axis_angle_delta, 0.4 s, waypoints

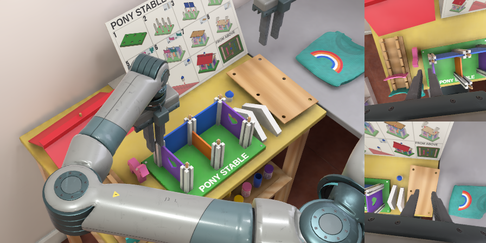R 598 -313 914, 0 0 -100, -13 -99 0, 37. L 566 182 882, 0 0 -100, -10 -100 0, 17. Base. Camera -26 666 1908, 45 -44 -78, -70 -71 0

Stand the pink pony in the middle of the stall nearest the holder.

right position: 0.1 0.0 -0.1; rotation: 0.38 0.58 -0.72 0.4; gripper: 3.7
left position: 4.1 3.6 -5.8; rotation: 0.09 -0.05 -0.99 2.7; gripper: 3.7
base: 0.0 0.1 0.0
